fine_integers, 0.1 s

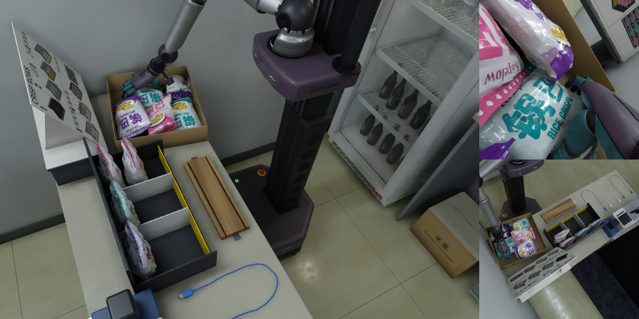R 475 -374 833, 0 -22 -98, 100 2 0, 96, tips 15 -31 111, 21 124 111, 4 125 113, -13 125 109, -29 121 88. Base. Camera 683 838 1896, -32 -55 -77, -90 42 8
47496,-37372,83268,20857,21220,-2384,9600,1543,-3139,11111,2118,12433,11134,355,12488,11283,-1294,12538,10890,-2934,12114,8815,0,0,0

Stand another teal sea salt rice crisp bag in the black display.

47510,-37353,83175,20867,21179,-2372,9600,1643,-2939,11211,2118,12333,11234,355,12288,11483,-1294,12338,11090,-2834,11814,9115,-4,-4,0
